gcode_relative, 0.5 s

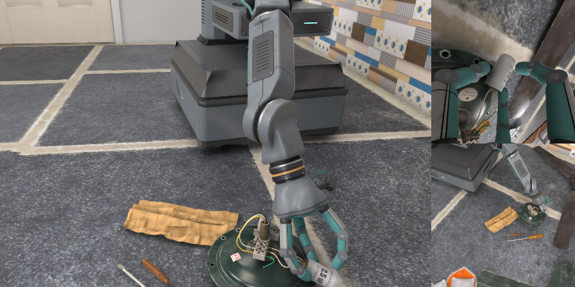R 793 -159 73, 53 18 -83, 85 -21 49, 44, tips 0 -30 147, 25 14 147, -27 16 147. Camera 1191 -452 527, -86 24 -45, 27 96 1

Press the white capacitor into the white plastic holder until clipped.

G91 G1 X0.7 Y-1.4 Z-0.3 A-3.4 B0.0 C4.3 S16.0
M100 (thumb) 0.0 10.7 -3.2
M100 (index) -15.2 -8.5 -5.5
M100 (middle) 14.3 -8.2 -6.0
